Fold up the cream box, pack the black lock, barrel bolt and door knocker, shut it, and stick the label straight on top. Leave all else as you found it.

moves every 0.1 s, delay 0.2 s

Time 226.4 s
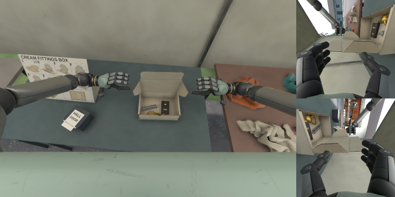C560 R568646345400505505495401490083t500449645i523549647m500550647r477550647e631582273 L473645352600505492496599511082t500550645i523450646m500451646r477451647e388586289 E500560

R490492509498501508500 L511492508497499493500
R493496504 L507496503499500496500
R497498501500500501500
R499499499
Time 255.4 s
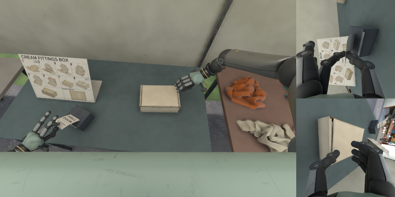C560 R552667357428567481435426483030t500475645i523523647m500523646r477523647e608569305 L384665300545534583483594470000t500508644i523417643m500495646r477414642e358566234 E500560

L500482497
hold
hold
hold
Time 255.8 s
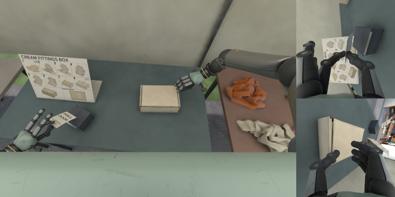C560 R552667357428567481435426483030t500475645i523523647m500523646r477523647e607569305 L383658299545534582483594470000t500508644i523417643m500495646r477414642e357559233 E500560

L514499504500499500500
L529499509500498500500i500502501
L542499513500496500500
L550499515500495500500
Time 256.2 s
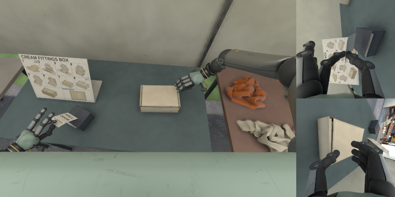C560 R552667357428567481435426483030t500475645i523523647m500523646r477523647e608569305 L388658300544534583484594470000t500508644i523417643m500495646r477414642e357559233 E500560

L553500516500495500500
L553500517500495500500
L553499517500495500500
L552499516500495500500
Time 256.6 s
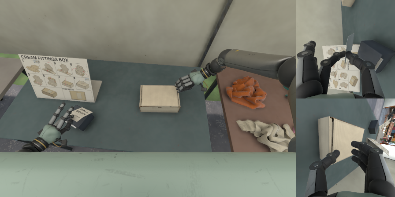C560 R552667357428567481435426483030t500475645i523523647m500523646r477523647e607569305 L408659308538534586486594469000t500508644i523419644m500495646r477414642e357563234 E500560

L553499517500495500500e510536511
L553500517500495500500
L553499517501495500500
L552499517500495500500
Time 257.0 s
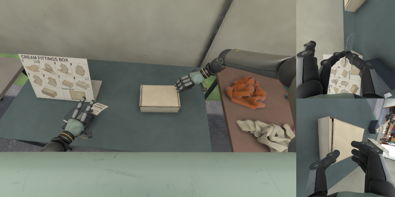C560 R552667357428567481435426483030t500475645i523523647m500523646r477523647e608569305 L434658317530534589489594468000t500508644i523419644m500495646r477414642e362581238 E500560

L552499517500495500500
L552500516500495501500
L553500517500495500500e542549516
L552499517500495500500e547546517
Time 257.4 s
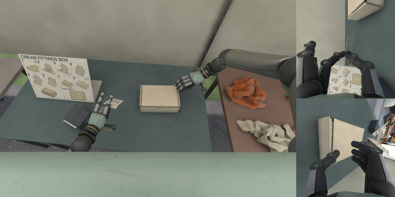C560 R552667357428567481435426483030t500475645i523523647m500523646r477523647e608569304 L453658324524534591491594467000t500508644i523419644m500495646r477414642e371596242 E500560

L552499517500495500500e552543515
L552499517500494500500e557541513
L551499517500494500500e560535513
L552499517500495500500e562529513
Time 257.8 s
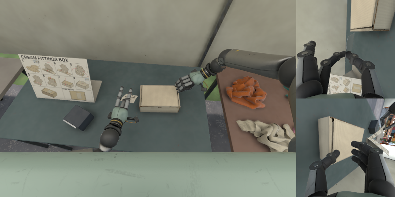C560 R552667357428567481435426483030t500475645i523523647m500523646r477523647e607569304 L476659332516534593494594466000t500508644i523419644m500495646r477414642e391617248 E500560

L552499517501495500500e565525505
L551500517500495500500e568520499
L551500516500495500500e569514500
R498499499 L550499516500495500500e569508498
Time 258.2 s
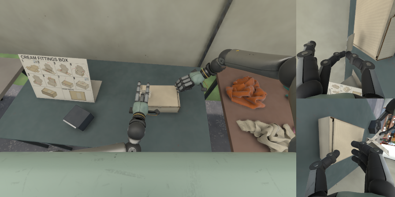C560 R552667357428567481435426483030t500475645i523523647m500523646r477523647e607569304 L499659340509534594496594466000t500508644i523419644m500495646r477414642e418631252 E500560

R490501502 L543499513500496499500e560502499
R483504506 L532501509500497499500
R478505508 L516509504
R477505509 L503517500499500500500
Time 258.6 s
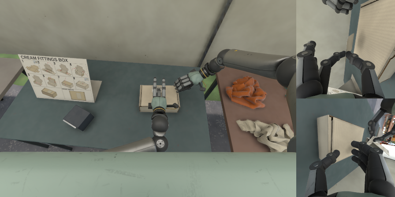C560 R549668358428567481435426483030t500475645i523523647m500523646r477523647e605570305 L518659347502534594499594466000t500508644i523419644m500495646r477414642e446635251 E500560

R478505508 L498517497497500500500
R479505507 L498513496495500500500
R480505508 L499512495494500500500
R481504508 L500511495493500500500
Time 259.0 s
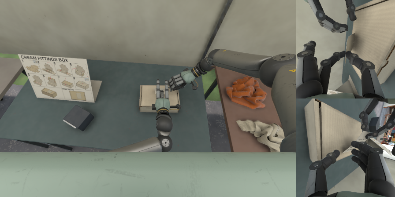C560 R540671362428567481435426483030t500475645i523523647m500523646r477523647e598573308 L521666347501536593499593464000t500508644i523419644m500495646r477414642e453634250 E500560

R488502504 L500511494493500500500
L499511494494500500500
L498511494493500500500
L499510495492500500500
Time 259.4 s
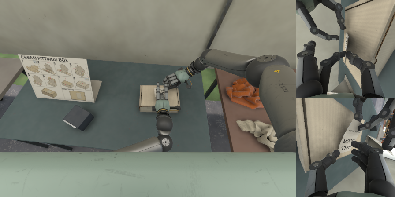C560 R534673365428567481435426483030t500475645i523523647m500523646r477523647e590576311 L522671345501546589499589454000t500508644i523419644m500495646r477414642e454635249 E500560

L499505497
R499499499 L499501498
hold
hold
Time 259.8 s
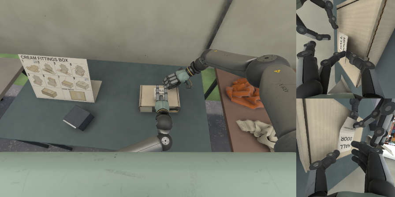C560 R534673365428567481435426483030t500475645i523523647m500523646r477523647e590576311 L521675344501553585499585447000t500508644i523419644m500495646r477414642e454635248 E500560

hold
hold
hold
R498498498 L498498498e497500504
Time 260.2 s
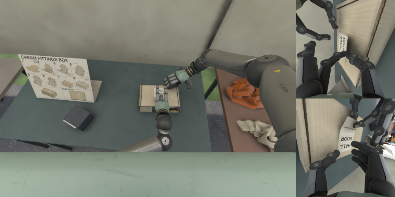C560 R534673365428567481435426483030t500475645i523523647m500523646r477523647e590576311 L521675344501553585499585447000t500508644i523419644m500495646r477414642e454635248 E500560

hold
hold
hold
R488500498
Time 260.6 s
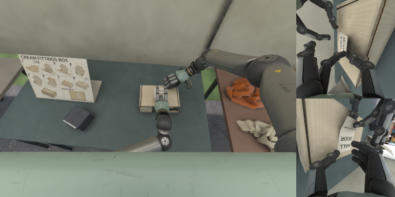C560 R534672365428567481435426483030t500475645i523523647m500523646r477523647e590576310 L521675344501553585499585447000t500508644i523419644m500495646r477414642e453635249 E500560

R477502499
R473503499
R475502498
R479502498
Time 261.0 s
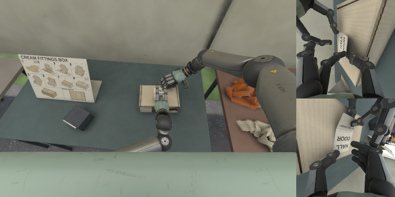C560 R528673365428567481435426483030t500475645i523522646m500523646r477523647e588577311 L521675343501552585499585448000t500508644i523418644m500495646r477414642e453635249 E500560

R482502498i500501500
R488504499
R493506498
R496507498
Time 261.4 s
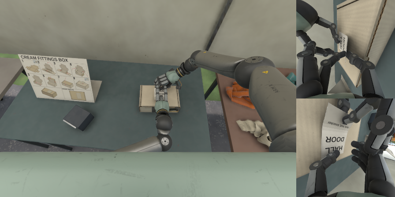C560 R520675365428567481435426483030t500475645i523523647m500523646r477523647e583579312 L521675344501552585499585448000t500508644i523419644m500495646r477414642e453635249 E500560

R497508498t500498501 Lt500493497m500511495
R497507498t500496502 Lt500498499m500504498
Rt500493503 Lt500501500m500499500
R497503497500500501500t500490503
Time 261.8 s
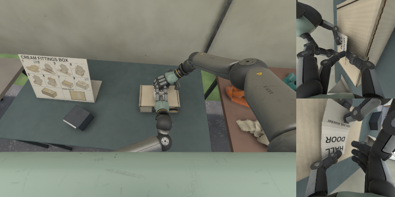C560 R519677366428567481435426483023t500482643i523523647m500523646r477523647e580581312 L521675344501553585499585448000t500508644i523419644m500495647r477414642e453635249 E500560

R497503497t500488504 Lt500501500
Rt500486504 Lt500502500m500499500
Rt500485504 Lt500504500m500497500
Rt500483504 Lt500509500i500493496m500492499r500495496
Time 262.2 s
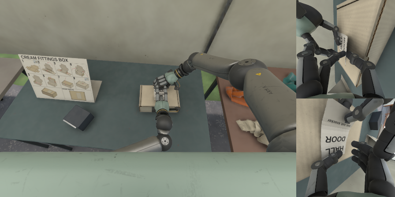C560 R519677366428567481435426483023t500483643i523523647m500523646r477523647e579581312 L521675344501553585499585447000t500510644i523419644m500493647r477414642e453635250 E500560

Rt500482504 Lt500511501i500487492m500491500r500491494
Rt500481505 Lt500511500i500484489r500487491
Rt500480505 Lt500509500i500488491r500490492
Rt500479505 Lt500508501i500490492
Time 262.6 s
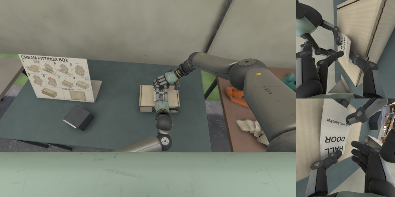C560 R519677366428567481435426483024t500481643i523523647m500523646r477523647e579581313 L521674344501552585499585448014t500518644i523408638m500485647r477405636e453635250 E500560

Rt500479504 Lr500496497
Rt500478504 Li500496497r500494495
Rt500477504
L499501498i500499499
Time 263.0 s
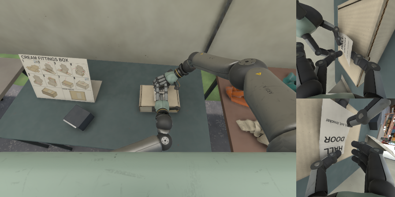C560 R518677366428567481435426483026t500480644i523523647m500523646r477523647e579581313 L521674345501552585499585448018t500520644i523399630m500484647r477403634e454635250 E500560

Rt500476504 L499499499t500506502r500498498
Rt500475504 L499498499t500505502
Rt500474504 L499498499
Lt500502501r500498498
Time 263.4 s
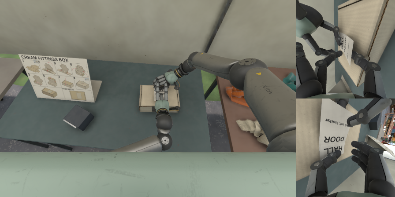C560 R518676366428567481435426483026t500479644i523523647m500523646r477523647e579581313 L521674345501553585499585447021t500523645i523398629m500484647r477398630e454635250 E500560

Rt500474503 Lt500500501r500497497
Rt500474503 Lt500499500
Rt500474503 L499499500t500499500
Rt500474503 Lt500498499
L499499499
L499500498t500497499
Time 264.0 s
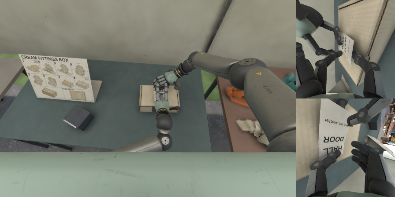C560 R518676366428567481435426483027t500478644i523523647m500523646r477523647e579581313 L521673344501553585498585448021t500523646i523398629m500484647r477400631e454635250 E500560

L499500497
L499499496t500497499
L499499495t500497499
Rt500473502 L499499494
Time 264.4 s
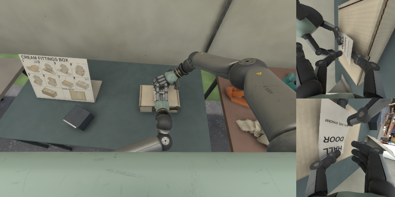C560 R518676366428567481435426483027t500478644i523523647m500523646r477523647e579581313 L521673344501552585499585448020t500521646i523398629m500484647r477400631e454635250 E500560

L499499494
L499499494
L499498493t500498498
L500498493
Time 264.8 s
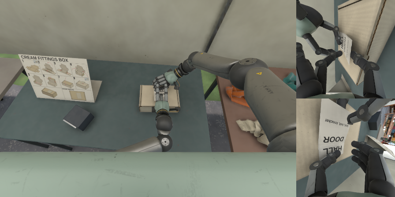C560 R518676366428567481435425483028t500477643i523523647m500523646r477523647e580581313 L521673343501552585499585448018t500520646i523398629m500484647r477400631e453635249 E500560

Rt500474504 L500498491t500497498
L500498489
Lt500499499
Lt500500501
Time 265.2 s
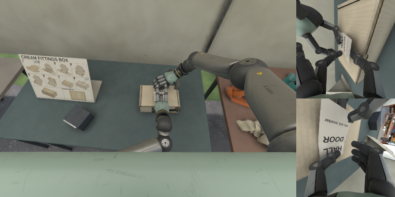C560 R518676366428567481435425483028t500477643i523523647m500523646r477523647e580581313 L521673342501552585499585448018t500519645i523398629m500484647r477400631e453635248 E500560

Lt500500501
L500500501
Rt500476503
Rt500476504
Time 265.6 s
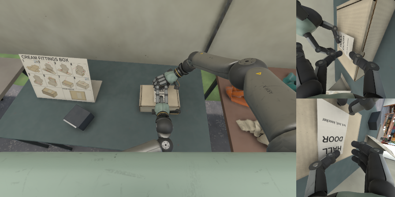C560 R518676367428567481436425483029t500476644i523523647m500523646r477523647e580581313 L521673340501552585499585448016t500518645i523398629m500484647r477400631e453635248 E500560

L499500501
hold
L500500501
hold
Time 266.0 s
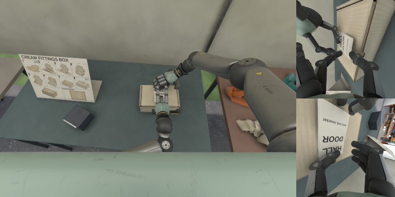C560 R518676367428567481435426483029t500477644i523523647m500523646r477523647e579581313 L521673340501553585499585447016t500518645i523398629m500484647r477400631e453635248 E500560

Rt500476503
hold
L493499499499500500500
L482497496497500500500
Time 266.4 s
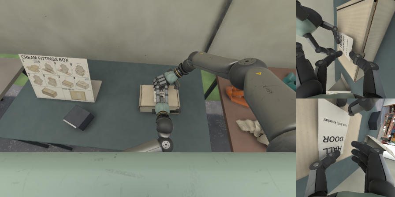C560 R518676367428567481435426483028t500477644i523523647m500523646r477523647e579581313 L521673340501553585499585448016t500518645i523398629m500484647r477400631e453635248 E500560

L474497496496501498500
L471498499495501496500e467501498
L470499503495501494500e461499499
L469500508496502490500e453497497
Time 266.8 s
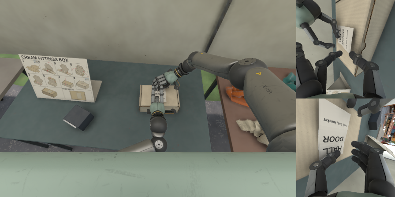C560 R518676367428567481436425483028t500477644i523523647m500523646r477523647e579581313 L513672339503556583500583444016t500518645i523398629m500484647r477400631e447636246 E500560

L469502511496503489500
Rt500476504 L471504512496503490500
R500507497 L477508511497502492500
R500504496 L487512509
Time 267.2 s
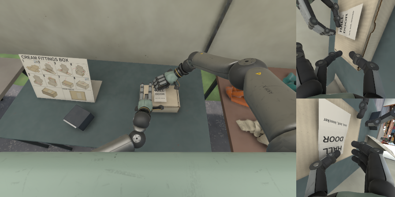C560 R518676367428567481435426483028t500477644i523523647m500523646r477523647e580581313 L499673343514561578510577438016t500518645i523398629m500484647r477400631e424634244 E500560

R500503491t500477503 L495514507
R501505484 L498515504
R501506478t500481502 L499514501
R501507477t500483502 Lt500509503
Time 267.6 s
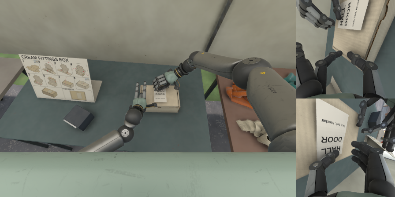C560 R518675365428567482435426482032t500473645i523523647m500523646r477523647e582580313 L496677346518561577513576437010t500512643i523397629m500484647r477400631e421633243 E500560

R501508478t500484502 Lt500512504
R501509477t500485502 Lt500514505
R500509475t500486502 Lt500516505
R500509475 Lt500517505
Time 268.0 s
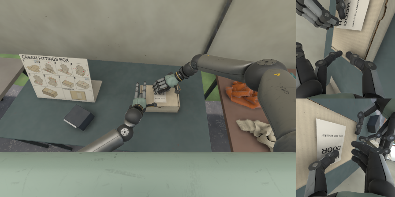C560 R518675358428567483436426482032t500473645i523523647m500523646r477523647e593579310 L496677346518563576513575435008t500509642i523397629m500484647r477399631e421633244 E500560

R501508476t500486502 Lt500519505
R501508476t500487503e513502494 Lt500520505
R498508478 Lt500522506
R493508481t500487503 Lt500523506
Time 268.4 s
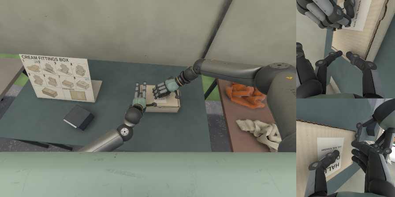C560 R518675350428567482436426482030t500475644i523523647m500523646r477523647e598580308 L496677347518562576513575435009t500510642i523397629m500484647r477399631e421633244 E500560

R489508490 Lt500524506
R486507502 Lt500525506
R487507514 Lt500526506
R492507525 Lt500527506
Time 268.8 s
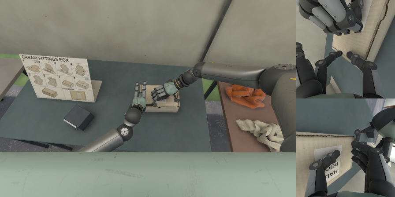C560 R515675346428567482435426482029t500476644i523523647m500523646r477523647e600579307 L496677347518562577513576436010t500512643i523397629m500484647r477399631e420633244 E500560

R498506531 Lt500529505
R501505533 Lt500530505
R502505532 Lt500531505
R504505529 Lt500531505
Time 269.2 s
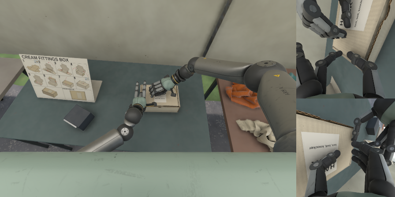C560 R513676356428567481436425483028t500477644i523523647m500523646r477523647e591580311 L496676348518561577513576437011t500512643i523397629m500484647r477399631e421633244 E500560

R512504522t500486503 Lt500532505
R523504511 Lt500532505
R528504500 Lt500533505
R526504491 Lt500534505
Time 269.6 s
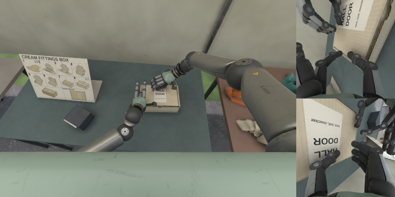C560 R516676367428566481436425483029t500476645i523523647m500523646r477523647e578581314 L497676348518561577513576437012t500514643i523397629m500484647r477399631e421633244 E500560

R518504482 Lt500535505
R509505474t500487503
R503505468 Lt500536505
R501506465
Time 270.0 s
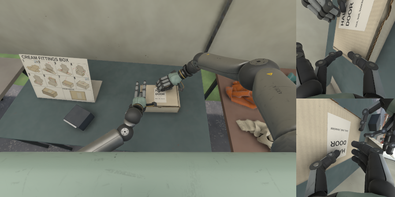C560 R524676361428567482436425483029t500476645i523523647m500523646r477523647e590580311 L496676347518561577513576437013t500515643i523397629m500484647r477399631e421633244 E500560

R501506464e529499486 Lt500536505
R501507464t500487502
R501507471 Lt500537505
hold
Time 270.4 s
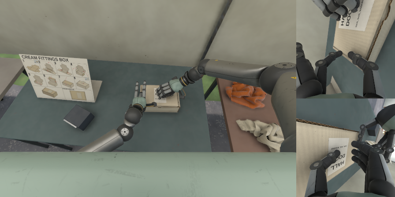C560 R524675348428567482436426482028t500477645i523523647m500523646r477523647e603578305 L496676347518561577513576437013t500515643i523397629m500484647r477399631e421633244 E500560

R500507493
Lt500537504
hold
R500503496t500485503 L499511499
R500495496 L500502499
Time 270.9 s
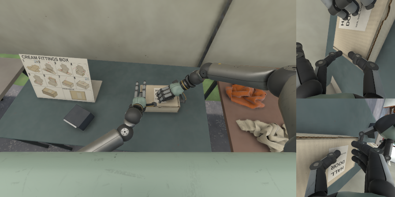C560 R524676345428567482436426482028t500478644i523523647m500523646r477523647e606578304 L496676347518561577513576437014t500515644i523397629m500484647r477399631e421633244 E500560

R512487496 L493493498t500539503m500497500
R531480496 L482485496t500538501m500493500e480494498
R543475496t500498501 L472479494t500534498m500490500
R545474496t500508499 L469476494t500524497
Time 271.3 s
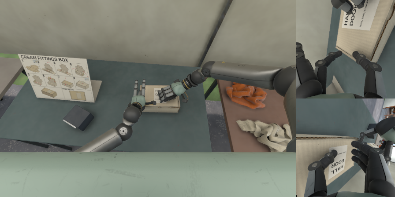C560 R528672343428567481435426483039t500466647i523523647m500523646r477523647e608576301 L494672346518561577513576436031t500532647i523398629m500483647r477399631e419633242 E500560

R545474496t500510498 L469473497t500500499
R545476497t500509498 L469473498t500478500
R541479498 L473476499t500473500
R534483498 L478481499t500478499
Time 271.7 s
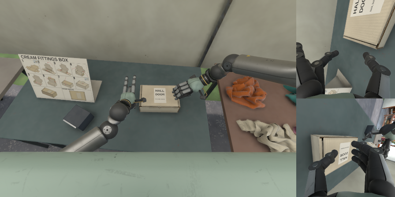C560 R548660342428567482436425483034t500471646i523523647m500523646r477523647e620567295 L481661345517561577512576436062t500554646i523397629m500474647r477399631e407629240 E500560

R522488499 L485487499e486491499
R509495499 L493494499
hold
hold
